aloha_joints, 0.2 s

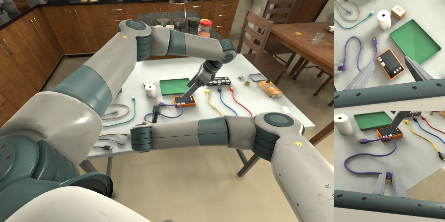R joints 75 -21 -106 99 -146 102 115, 475 261 23, 70 8 -71, 11 -99 0, 19. L joints 94 26 -106 75 83 -103 -28, 687 296 86, -12 47 -87, 97 23 0, 96. Torso joints 655. Camera 123 47 581, 57 38 -73, 55 -84 0
[1.632, 0.447, -1.844, 1.315, 1.450, -1.798, -0.486, 0.75, 1.317, -0.366, -1.851, 1.731, -2.544, 1.788, 2.006, 0.15, 0.655]

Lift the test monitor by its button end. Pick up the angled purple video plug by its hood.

[1.578, 0.337, -1.819, 1.047, 1.506, -1.842, -0.387, 0.75, 1.317, -0.365, -1.851, 1.731, -2.544, 1.788, 2.006, 0.00, 0.655]
